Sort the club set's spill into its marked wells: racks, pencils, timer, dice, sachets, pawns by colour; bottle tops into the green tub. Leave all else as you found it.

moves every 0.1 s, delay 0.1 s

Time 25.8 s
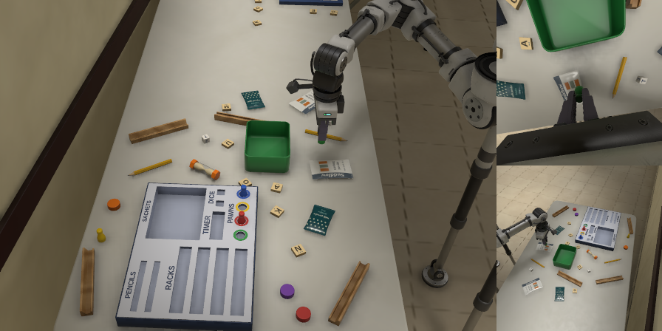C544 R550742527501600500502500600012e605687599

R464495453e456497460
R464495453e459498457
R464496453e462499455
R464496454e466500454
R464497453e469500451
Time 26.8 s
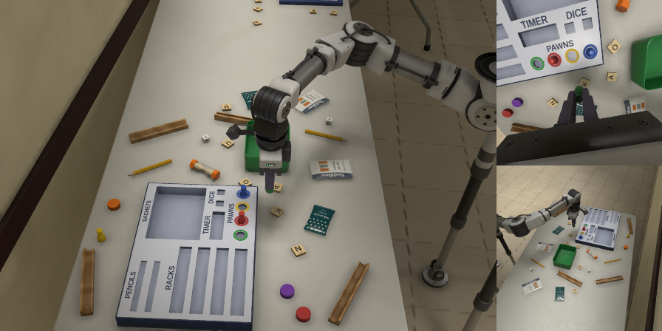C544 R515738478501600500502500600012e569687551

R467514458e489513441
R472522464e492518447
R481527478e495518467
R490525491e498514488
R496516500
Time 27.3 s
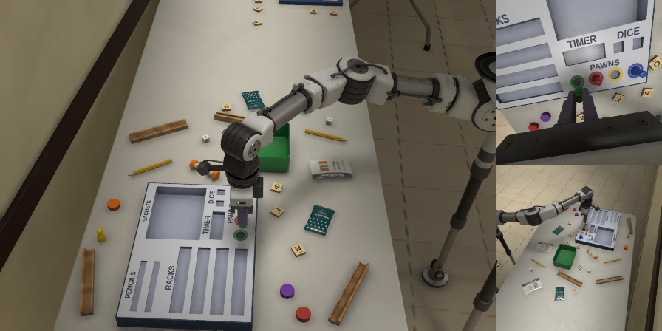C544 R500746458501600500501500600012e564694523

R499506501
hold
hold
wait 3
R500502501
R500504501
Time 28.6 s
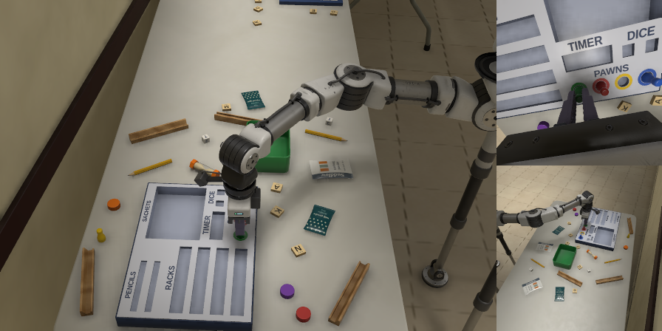C544 R499753458500600500502500600012e563698523

hold
hold
hold
R500500500500500500510
R500500500500500500509
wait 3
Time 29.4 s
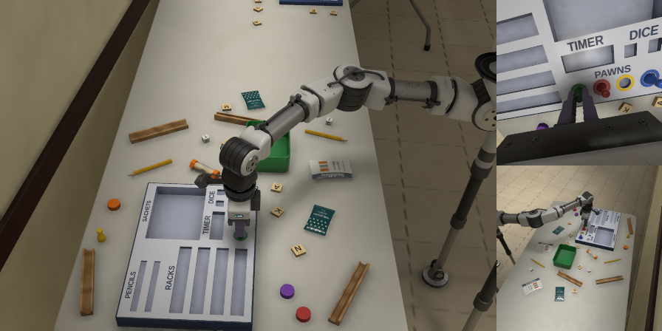C544 R499754458500600500502500600012e563698523

hold
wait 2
R501486499
R504474495500498500524
R514472481500492500500
R524482467500486500500e503488486
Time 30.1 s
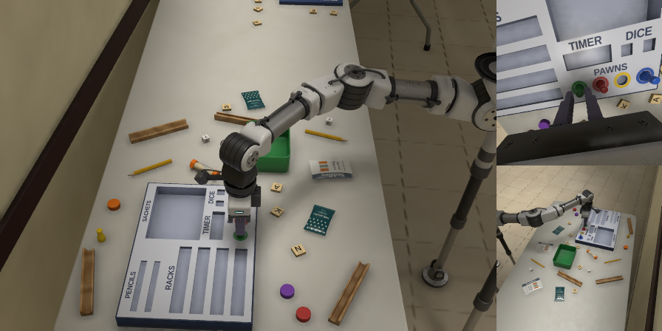C544 R500749458500600500501500600021e563696523

R531493458500483500500e503492484
R532499456500482500500e503496481
R533506456500482500500
R532511457500482500500
R529518462500483500500
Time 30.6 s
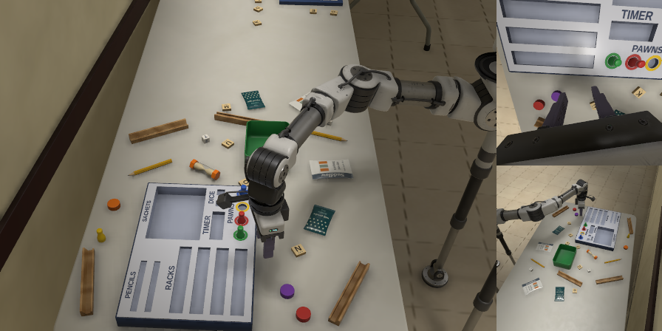C544 R515745438500600500473500596045e565693514

R524523468500484500500
R515525479500489500500
R508522489500494500500e500509494
R503513497e500504500
R501505500499499500500e499501502
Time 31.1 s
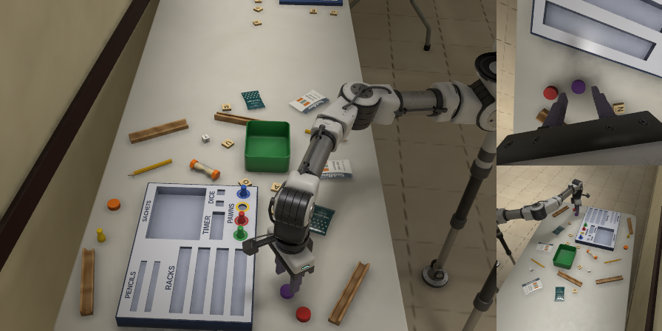C544 R525756425500600500452500588045e565699506

hold
hold
hold
R499507500
R499515500500500500497
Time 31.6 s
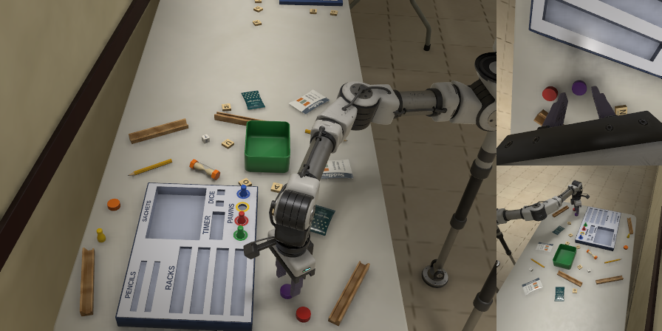C544 R526757425500600499451500587045e565699507

R499519500
R500515500
R500510500
R500505500500500500497
hold
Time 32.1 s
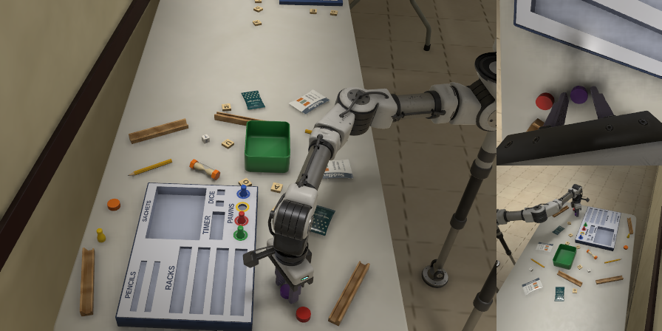C544 R525764425500600499451500587039e564703507

hold
R500500500500500500497
hold
R500500500500500500497
hold
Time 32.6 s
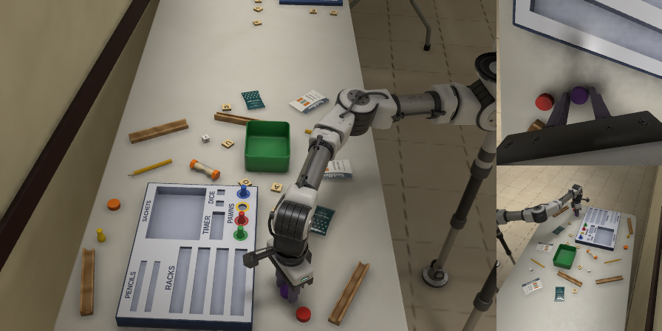C544 R525764425500600499451500587033e564703507

R500500501500500500497
hold
R500500500500500500497
hold
R500500500500500500497
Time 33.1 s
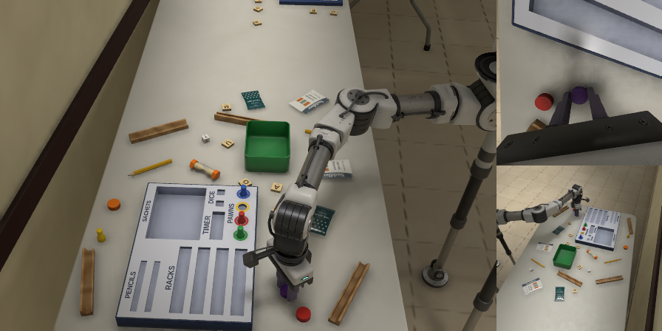C544 R525764425500600499451501587030e564703507

R500500500
R500500500500500500497
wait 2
R500486502
R500472506500498500500e501482505
R498464520500495500500
R497467535500492500500
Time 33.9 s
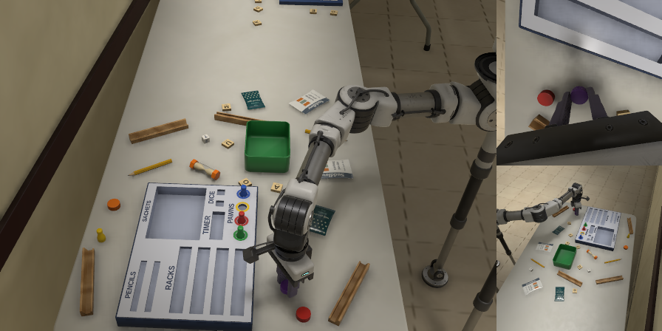C544 R525759426500600499450500587030e565700508

R496474548500491500500
R497481552500490500500e499489549
R497487555501490499500e502490549
R496490555501490499500e505492548
R495492555500490499500e507495548
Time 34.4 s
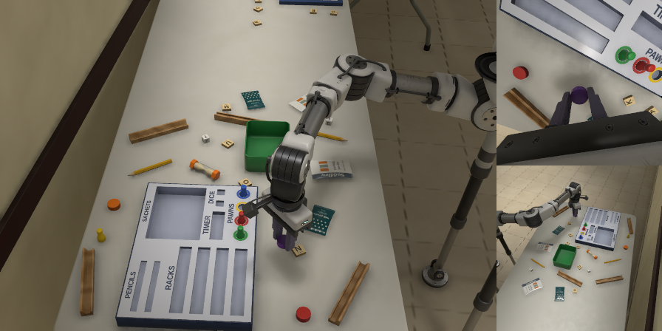C544 R523747448500600499437500578030e564693530

R496494555500490500500e509497547
R496494556500490500500e511498546
R496495556500490500500e513499544
R496497556500491499500e515500542
R496498556501491499500e517501540
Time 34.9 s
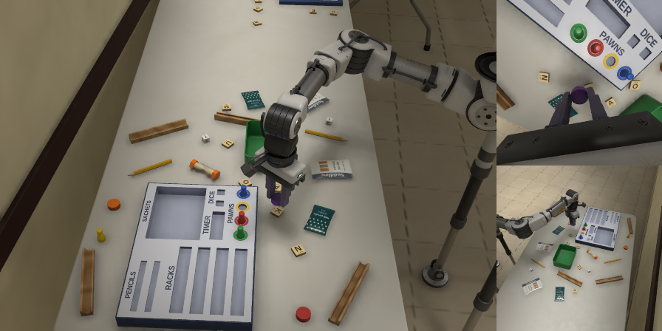C544 R521743477499600499424500565030e569692554

R496498556501490500500e518502538
R496498556500490500500e519502537
R496500556500490500500e520503535
R496501555500491500500e520504532
R496504553500491500500e519504528
